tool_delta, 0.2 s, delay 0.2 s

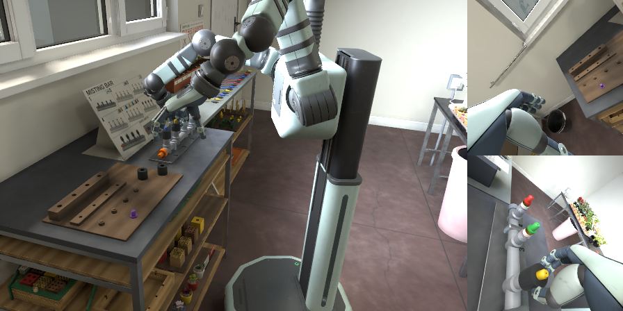R -208 551 1432, 1 100 0, 87 -1 49, 23, tips 7 22 103, 21 60 105, 5 56 104, -9 36 47. L -102 318 763, 0 100 0, 100 0 6, 81, tips 13 10 103, 18 -89 104, 3 -89 105, -11 -90 102. Base. Camera 662, 2 43 90, 100 -5 0

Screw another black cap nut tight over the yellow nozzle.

R504498498501501509484t515519494i497486496m499493498r500500500 L500500500500500500500 B500500500
